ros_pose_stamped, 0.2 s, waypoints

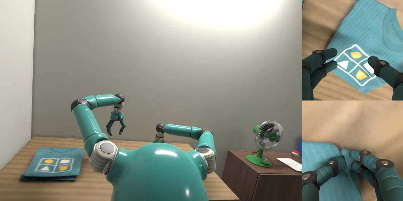R 531 -137 18, 0 1 -100, -63 -78 -1, 5, tips 0 -19 145, 12 2 147, -12 3 147. L 559 163 189, -2 0 -100, 33 -94 -1, 50, tips 0 34 145, 12 -33 147, -12 -33 146. Base. Camera -677 250 669, 96 -23 -18, -21 -97 14
right_pose: {position: {x: 0.5310, y: -0.1373, z: 0.0184}, orientation: {x: -0.943, y: 0.333, z: 0.002, w: 0.004}}
right_gripper: {position: 0.0049}
right_thumb: {thumb_x: 0.0000, thumb_y: -0.0192, thumb_z: 0.1452}
right_index: {index_x: 0.0115, index_y: 0.0021, index_z: 0.1470}
right_middle: {middle_x: -0.0115, middle_y: 0.0035, middle_z: 0.1470}
left_pose: {position: {x: 0.5591, y: 0.1633, z: 0.1894}, orientation: {x: -0.986, y: -0.169, z: 0.008, w: 0.001}}
left_gripper: {position: 0.0504}
left_thumb: {thumb_x: 0.0000, thumb_y: 0.0341, thumb_z: 0.1453}
left_index: {index_x: 0.0115, index_y: -0.0333, index_z: 0.1466}
left_middle: {middle_x: -0.0115, middle_y: -0.0334, middle_z: 0.1464}
base: {forward: 0.0000, left: 0.0000, turn_left: 0.000}

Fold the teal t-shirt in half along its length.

right_pose: {position: {x: 0.5305, y: -0.1383, z: 0.0152}, orientation: {x: -0.943, y: 0.333, z: 0.004, w: 0.001}}
right_gripper: {position: 0.0000}
right_thumb: {thumb_x: 0.0000, thumb_y: -0.0022, thumb_z: 0.1382}
right_index: {index_x: 0.0115, index_y: -0.0109, index_z: 0.1400}
right_middle: {middle_x: -0.0115, middle_y: -0.0085, middle_z: 0.1400}
left_pose: {position: {x: 0.5595, y: 0.1631, z: 0.1892}, orientation: {x: -0.986, y: -0.169, z: 0.008, w: 0.001}}
left_gripper: {position: 0.0501}
left_thumb: {thumb_x: 0.0000, thumb_y: 0.0344, thumb_z: 0.1453}
left_middle: {middle_x: -0.0115, middle_y: -0.0333, middle_z: 0.1465}
base: {forward: 0.0000, left: 0.0001, turn_left: 0.000}
